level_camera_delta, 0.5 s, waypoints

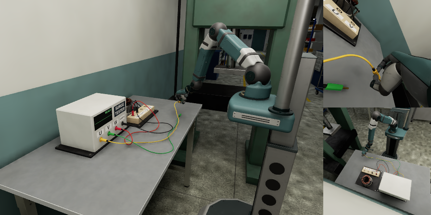R 150 495 1478, 0 96 28, -68 -21 71, 2, tips 18 34 106, 19 57 108, 7 45 63. Base. Camera 572, 1 34 94, 100 -2 0

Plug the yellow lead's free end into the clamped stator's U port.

R421485477486517537498t501511495i501489493m500500500 B500500500
